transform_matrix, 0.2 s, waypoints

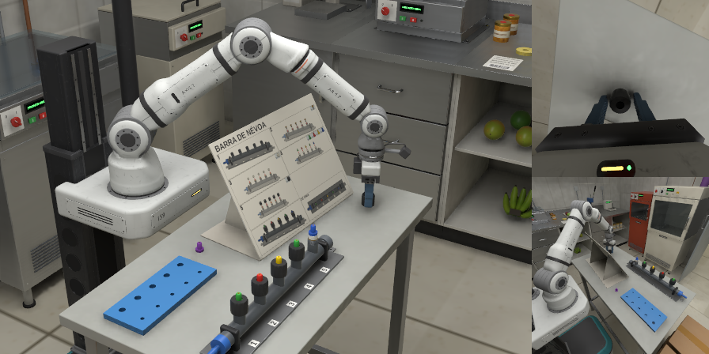R 608 302 20, 0 0 -100, 43 -90 0, 47. Camera 1303 -1326 987, -47 75 -46, 85 53 -1
matrix: 0.902 0.431 -0.002 0.608 0.431 -0.902 -0.001 0.302 -0.003 0.000 -1.000 0.020; gripper: 0.047

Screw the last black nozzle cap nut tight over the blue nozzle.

matrix: 0.902 0.431 -0.002 0.608 0.431 -0.902 -0.002 0.302 -0.003 0.000 -1.000 0.019; gripper: 0.040
